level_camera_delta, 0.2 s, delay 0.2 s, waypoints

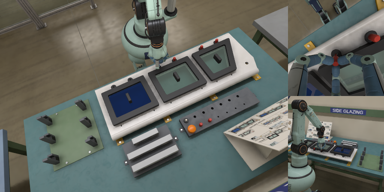R -7 775 607, 0 100 0, 81 0 -59, 10, tips 0 -14 131, 11 6 132, -11 6 132. Base. Camera 866, -10 88 47, 99 11 0

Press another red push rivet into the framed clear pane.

R500511500500500500490t500512492i484491486m516490487
